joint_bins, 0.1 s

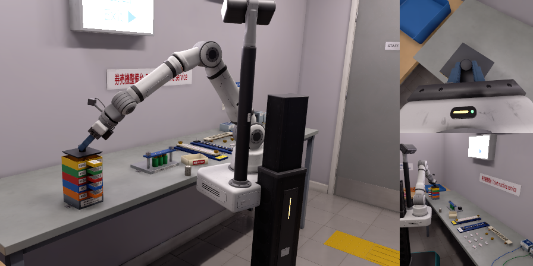R joints -84 29 96 -48 23 -114, 202 674 218, 36 57 -74, 84 -54 0, 26. Torso joints 512. Base. Camera -1088 1024 576, 81 -54 -22, -55 -84 4

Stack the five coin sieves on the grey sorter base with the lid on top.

127 129 128 126 128 131 33 128 128 128 128
